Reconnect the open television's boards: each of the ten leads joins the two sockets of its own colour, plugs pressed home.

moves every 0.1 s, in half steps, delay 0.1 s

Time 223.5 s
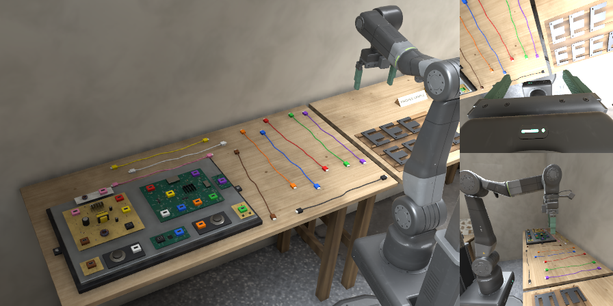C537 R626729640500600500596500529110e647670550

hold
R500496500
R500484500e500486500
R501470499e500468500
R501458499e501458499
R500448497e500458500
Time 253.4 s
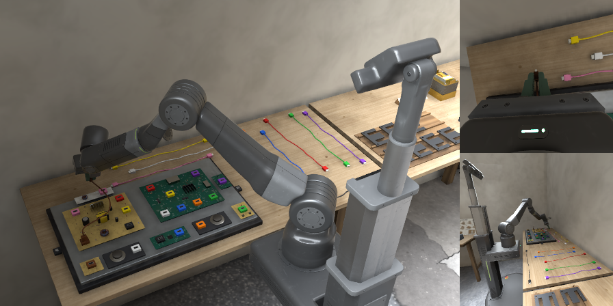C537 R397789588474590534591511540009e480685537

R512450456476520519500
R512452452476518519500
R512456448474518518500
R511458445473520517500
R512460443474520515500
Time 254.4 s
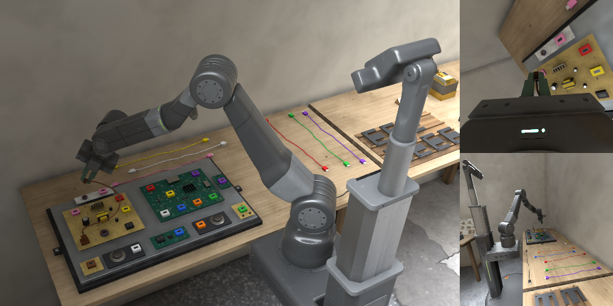C537 R402768558452588504587548490009e500663528

R516480432470518509500
R515484429470518509500
R515488429469518506500
R515490429469518506500
R516494427469518504500
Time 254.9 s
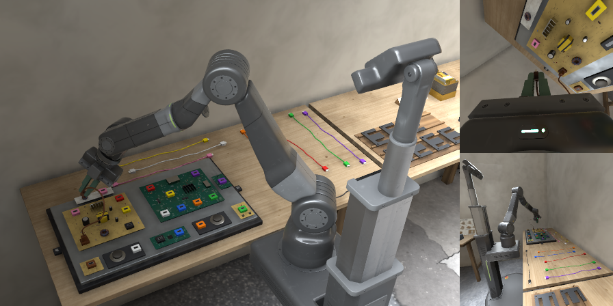C537 R406764539444582489579548461009e507657524

R516496427469518504500
R516500427470518502500
R516504427469520499500
R516508427470520497500
R515512429470518497500
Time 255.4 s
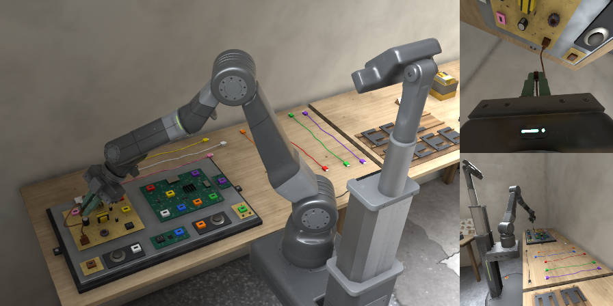C537 R410764519440577477568534435009e511655519

R514520431469518495500
R514528435471520491500
R513538446473520490500
R510544460478520490500
R506546476482516491500
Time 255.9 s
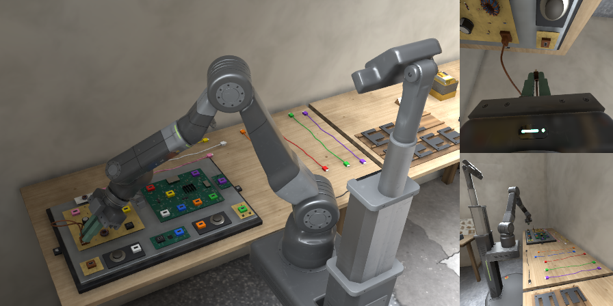C537 R413772502440573468555510417009e509656514

R505542487488512493500
R504532493493508496500
R504520497496504498500
hold
hold
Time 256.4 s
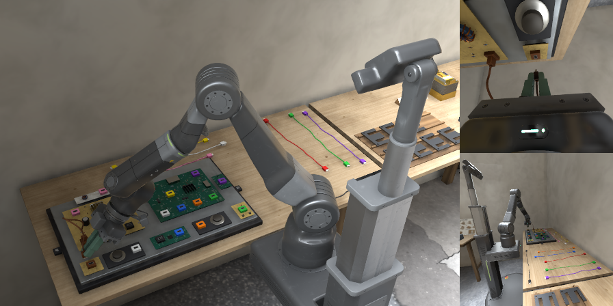C537 R414781499440573467548500412009e502660513

R502498501
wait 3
R512510504498500499500
R520522506496500500500
R515528506
R507528504
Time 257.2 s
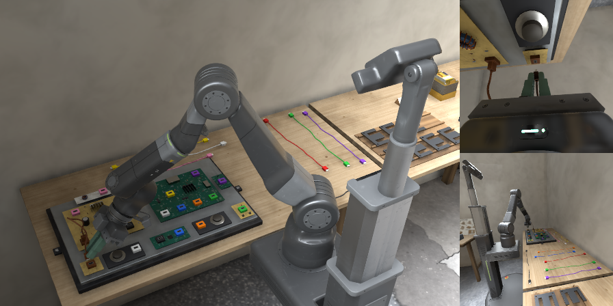C537 R416784500441573466548499412009e501661515

R502526501
R502522501
R502522501
R502526501
R502520501
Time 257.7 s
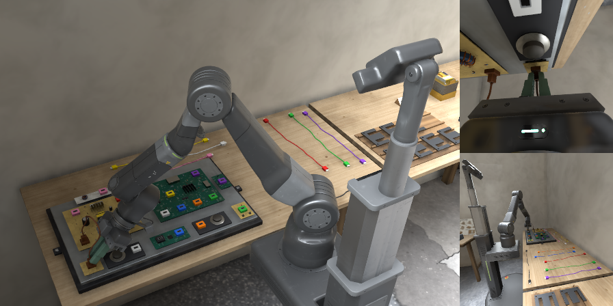C537 R416790500440572465548498413009e497665516

hold
hold
R502508501
R502500501
R502498501
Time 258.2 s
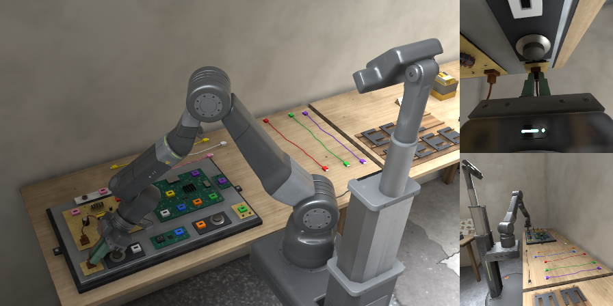C537 R416790500440572465548498413009e497665517

R502496501
hold
hold
R502496501500502500521
hold
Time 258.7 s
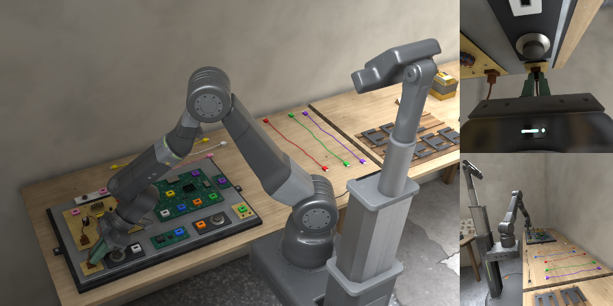C537 R416790500441573466548498412009e497664516

R502496501500500500500
hold
hold
hold
hold
hold
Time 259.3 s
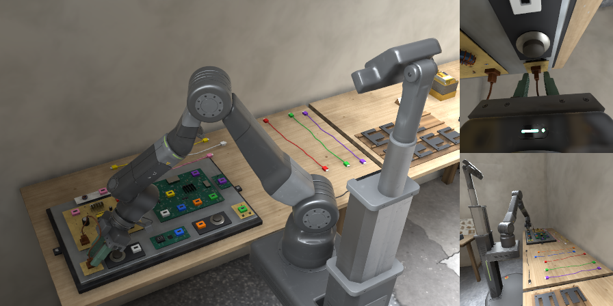C537 R416789500441573466548498412030e498664516

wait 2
R503498499
hold
R509486505499498497500
R519466510498496492500
R528448515500494484500
R530438516502492474500
R527438512510494469500
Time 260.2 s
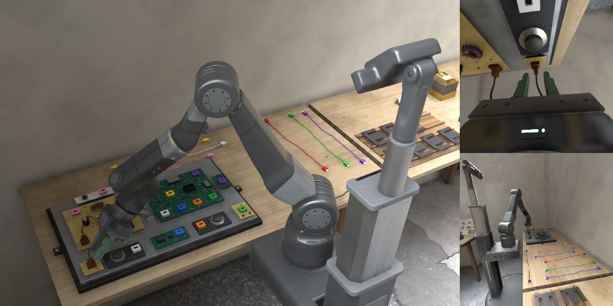C537 R420783502447576464550494414030e503660516

R523442512519498469500
R518442509526502473500
R513438509527506478500
R511424506521506486500
R509408505513502493500
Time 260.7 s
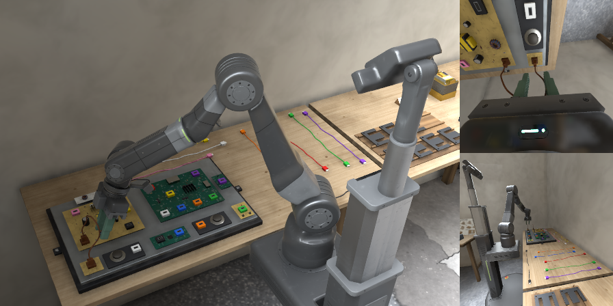C537 R425766505469592478549496413030e515653511

R510408512504498500500
R516424525502492505500
R527448546504486509500
R540472569508480511500
R550492585510476512500
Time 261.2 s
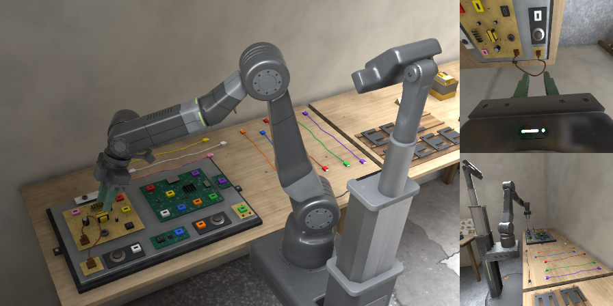C537 R429746511469593483553502415030e529646513

R555506593510476512500
R556512595512476511500
R556514595515478510500
R556516595515478510500
R556516595515480510500
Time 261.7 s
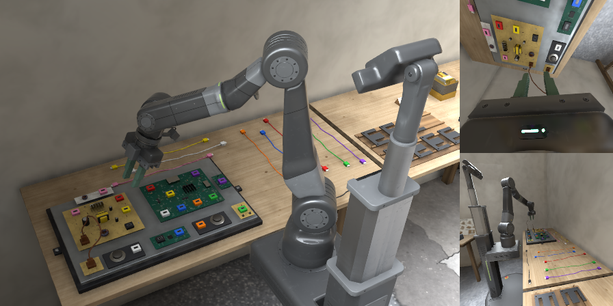C537 R443747536462591485569517430030e540643520

R556518595518480509500
R557516594519482510500
R556516595519484510500
R556514595520484509500
R556514595523484508500
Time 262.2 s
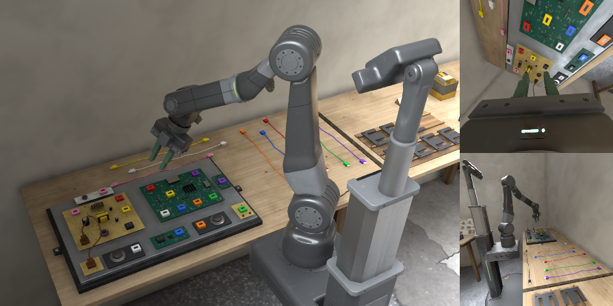C537 R458751562455589492578535447030e545642525

R556514595526484507500
R556514595527486505500
R556514595526486502500
R557514594526486502500
R554514594529486502500
